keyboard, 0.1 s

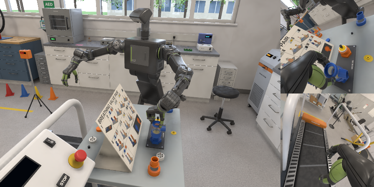R -488 512 1239, 2 100 -3, -62 -1 -78, 64, tips 15 7 124, 24 86 126, 6 86 125, -10 41 66, -22 39 59. L 101 562 823, 0 100 0, 55 0 -83, 41, tips 19 -18 124, 23 -76 125, 6 -71 125, -10 -40 59, -21 -40 54. Base. Camera 692, 1 43 90, 100 -3 0

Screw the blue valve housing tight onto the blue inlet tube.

R> x1 L> d1 e4 x15 thumb -2 0 0 ring 0 -1 -1 little 0 -1 -1
